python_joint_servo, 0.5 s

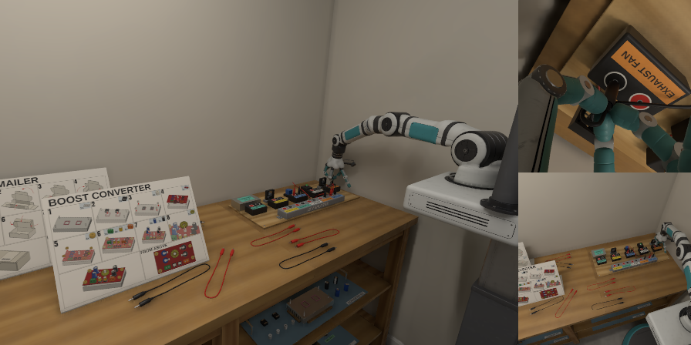R joints 20 78 37 -4 53 -93, 801 -279 75, 18 -12 -98, 27 96 -7, 5, tips 0 -10 133, 111 -36 131, 8 10 134, -6 7 133, -111 -36 131. Torso joints 814. Base. Camera -198 1065 570, 75 -59 -28, -61 -79 4
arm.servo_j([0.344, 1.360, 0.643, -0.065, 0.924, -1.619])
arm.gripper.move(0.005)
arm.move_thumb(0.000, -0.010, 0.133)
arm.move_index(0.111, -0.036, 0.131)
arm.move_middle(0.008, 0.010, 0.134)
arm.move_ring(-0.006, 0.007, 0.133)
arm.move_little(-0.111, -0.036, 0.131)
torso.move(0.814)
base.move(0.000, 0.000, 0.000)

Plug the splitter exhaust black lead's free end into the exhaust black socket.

arm.servo_j([0.345, 1.370, 0.649, -0.066, 0.910, -1.619])
arm.gripper.move(0.000)
arm.move_thumb(0.000, 0.004, 0.121)
arm.move_index(0.100, -0.032, 0.139)
arm.move_middle(-0.001, -0.002, 0.123)
arm.move_ring(0.003, -0.003, 0.122)
arm.move_little(-0.100, -0.033, 0.140)
